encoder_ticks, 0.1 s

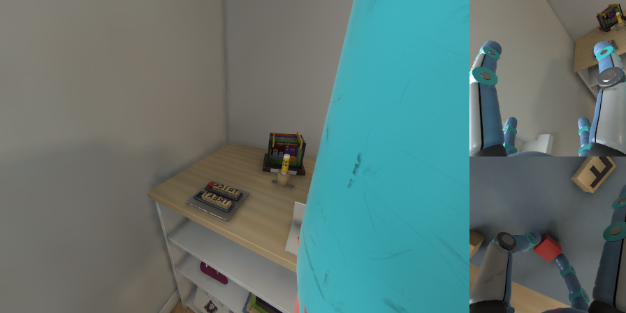R joints -44 27 45 103 -134 85 -41, 5 -648 27, -1 -7 -100, -100 4 0, 28, tips 0 -21 124, 93 0 111, 0 21 124, -93 0 111. L joints 11 42 20 115 -64 72 -128, 409 291 410, 36 -93 -7, -92 -37 11, 126, tips 0 73 123, 73 0 123, 0 -73 123, -73 0 123. Torso joints 608. Base. Head -59 25. Camera 123 -79 376, 47 -78 -42, -86 -51 0
1552,2357,2558,3214,523,3019,1586,28,0,-21,124,93,0,111,0,21,124,-93,0,111,2169,2521,2278,3353,1317,2872,597,126,0,73,123,73,0,123,0,-73,123,-73,0,123,608,0,0,2048,1376,2333

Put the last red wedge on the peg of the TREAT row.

1552,2357,2558,3215,523,3019,1586,8,0,-15,123,96,0,108,0,14,123,-96,0,108,2169,2521,2278,3353,1317,2872,597,126,0,73,123,73,0,123,0,-73,123,-73,0,123,608,0,0,2048,1377,2333
